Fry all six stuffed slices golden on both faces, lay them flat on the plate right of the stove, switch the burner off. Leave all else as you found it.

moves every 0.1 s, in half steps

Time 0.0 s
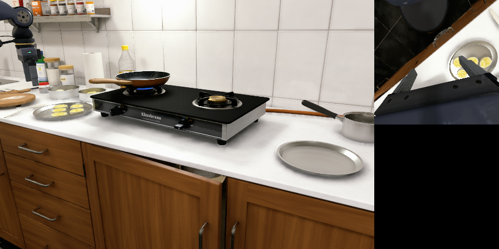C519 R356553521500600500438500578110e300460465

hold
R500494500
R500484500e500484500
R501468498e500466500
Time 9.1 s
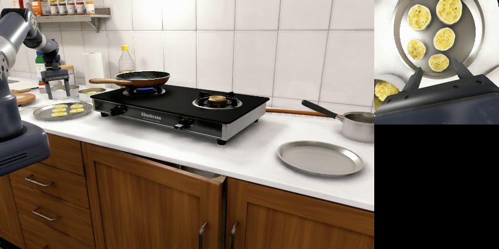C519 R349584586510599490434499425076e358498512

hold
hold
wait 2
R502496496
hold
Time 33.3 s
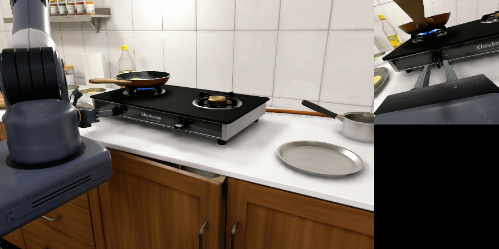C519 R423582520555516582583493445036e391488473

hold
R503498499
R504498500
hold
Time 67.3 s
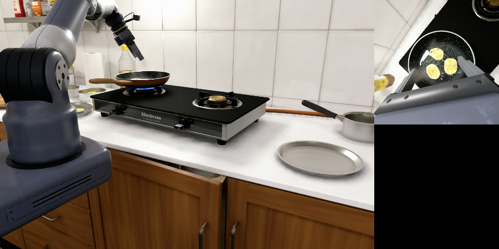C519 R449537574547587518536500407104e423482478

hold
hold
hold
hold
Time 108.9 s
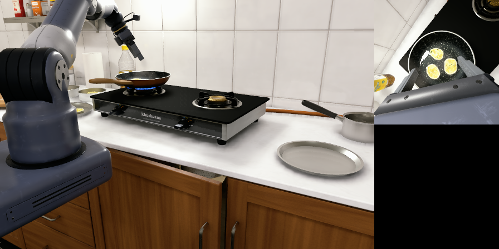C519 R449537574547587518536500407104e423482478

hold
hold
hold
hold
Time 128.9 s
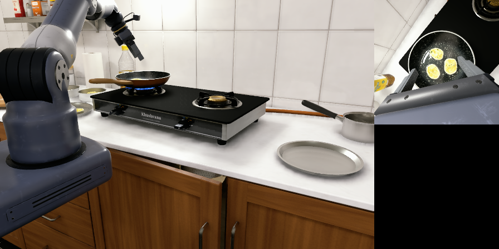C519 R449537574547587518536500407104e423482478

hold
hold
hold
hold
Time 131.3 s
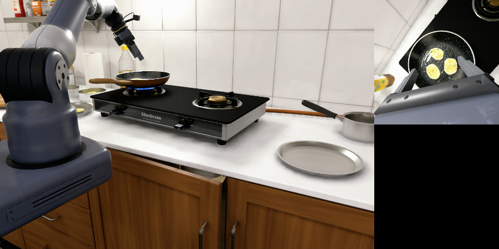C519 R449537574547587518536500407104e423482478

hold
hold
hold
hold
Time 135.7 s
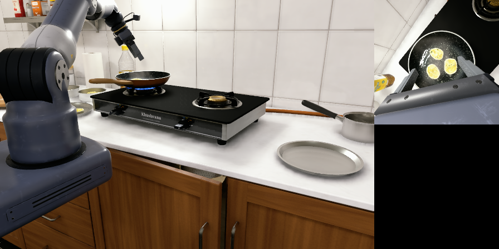C519 R449537574547587518536500407104e423482478

hold
hold
hold
hold
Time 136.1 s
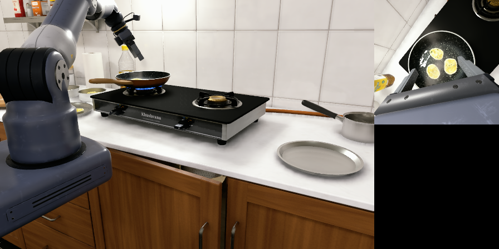C519 R449537574547587518536500407104e423482478

hold
hold
hold
hold
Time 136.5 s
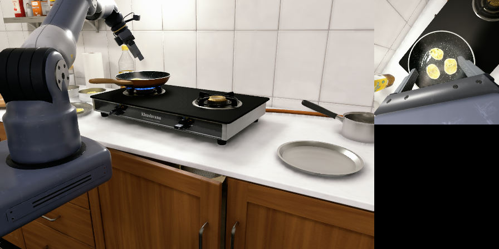C519 R449537574547587518536500407104e423482478

hold
hold
hold
hold
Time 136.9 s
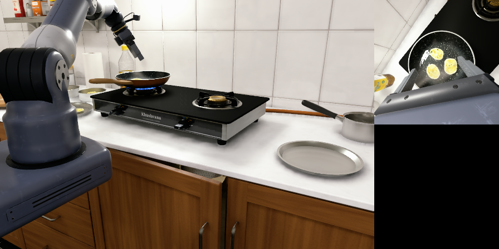C519 R449537574547587518536500407104e423482478

hold
hold
hold
hold
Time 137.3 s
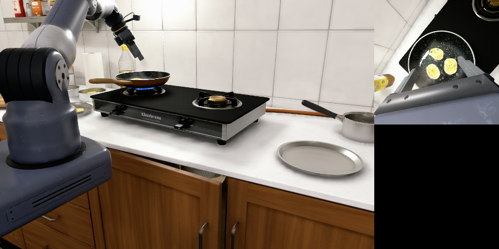C519 R449537574547587518536500407104e423482478

hold
hold
hold
hold
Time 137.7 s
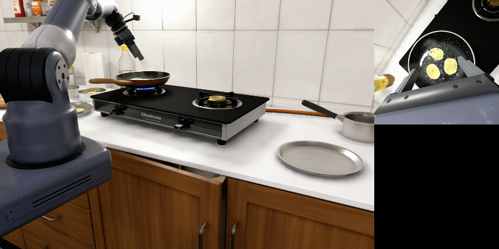C519 R449537574547587518536500407104e423482478

hold
hold
hold
hold
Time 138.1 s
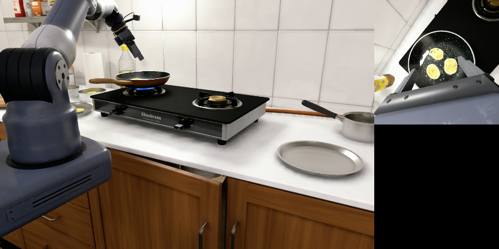C519 R449537574547587518536500407104e423482478

hold
hold
hold
hold
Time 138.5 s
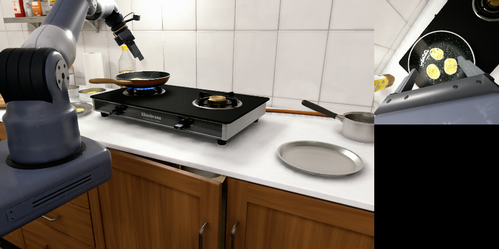C519 R449537574547587518536500407104e423482478

hold
hold
hold
hold
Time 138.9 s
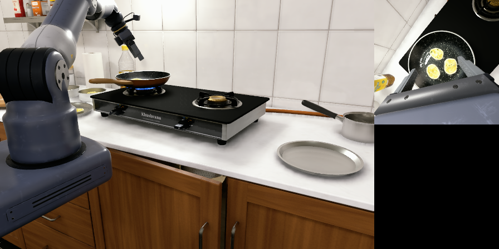C519 R449537574547587518536500407104e423482478

hold
hold
hold
hold
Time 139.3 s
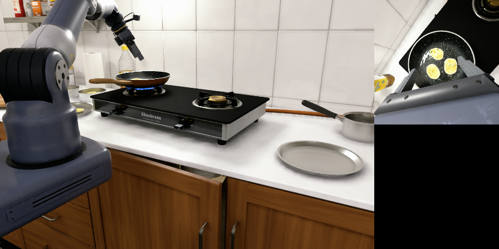C519 R449537574547587518536500407104e423482478

hold
hold
hold
hold
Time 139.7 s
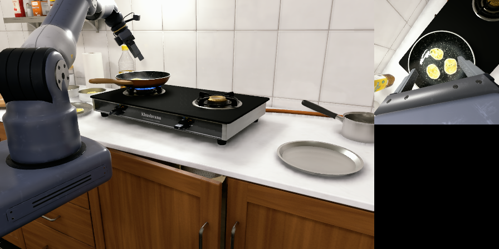C519 R449537574547587518536500407104e423482478

hold
hold
hold
hold
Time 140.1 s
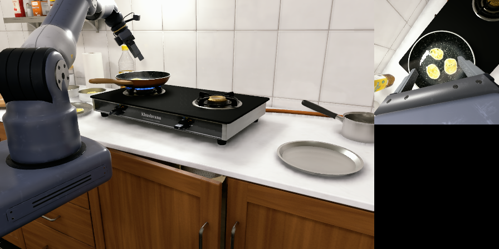C519 R449537574547587518536500407104e423482478

hold
hold
hold
hold
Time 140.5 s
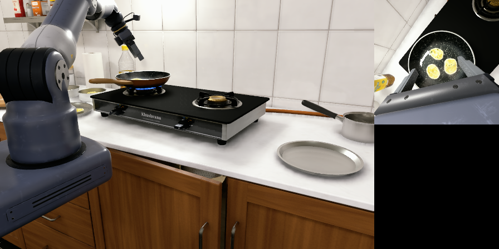C519 R449537574547587518536500407104e423482478

hold
hold
hold
hold
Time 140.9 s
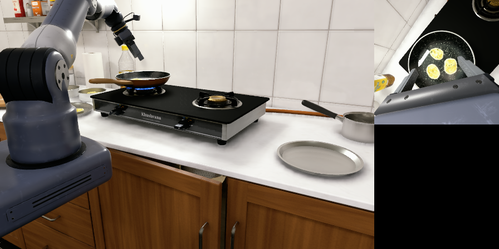C519 R449537574547587518536500407104e423482478

hold
hold
hold
hold
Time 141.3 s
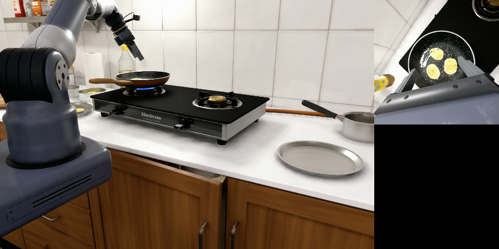C519 R449537574547587518536500407104e423482478

hold
hold
hold
hold
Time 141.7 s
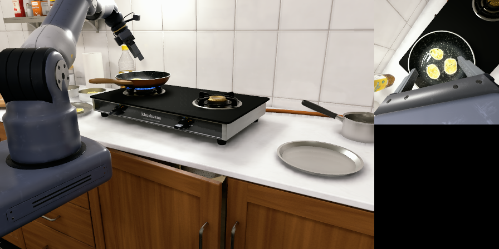C519 R449537574547587518536500407104e423482478

hold
hold
hold
hold
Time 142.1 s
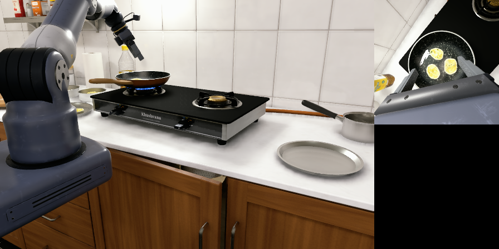C519 R449537574547587518536500407104e423482478

hold
hold
hold
hold
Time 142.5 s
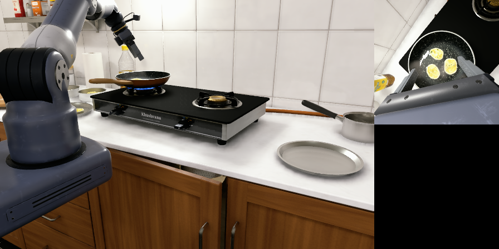C519 R449537574547587518536500407104e423482478

hold
hold
hold
hold
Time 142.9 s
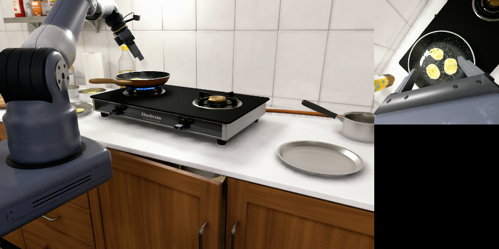C519 R449537574547587518536500407104e423482478

hold
hold
hold
hold
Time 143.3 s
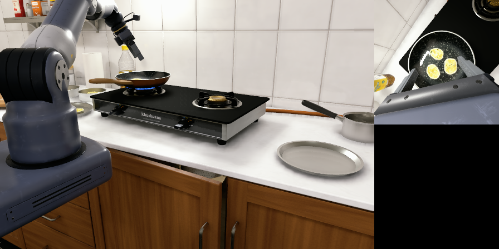C519 R449537574547587518536500407104e423482478

hold
hold
hold
hold
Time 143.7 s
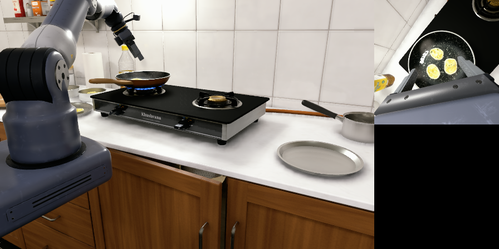C519 R449537574547587518536500407104e423482478

hold
hold
hold
hold
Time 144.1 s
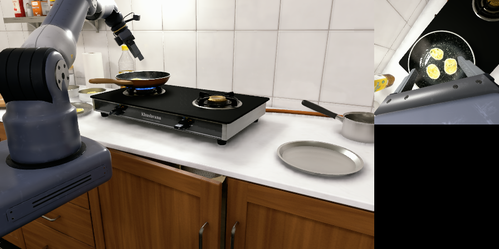C519 R449537574547587518536500407104e423482478

hold
hold
hold
hold
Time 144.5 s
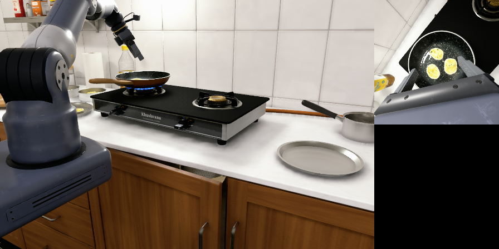C519 R449537574547587518536500407104e423482478

hold
hold
hold
hold
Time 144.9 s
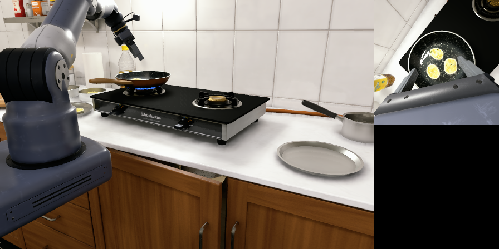C519 R449537574547587518536500407104e423482478

hold
hold
hold
hold
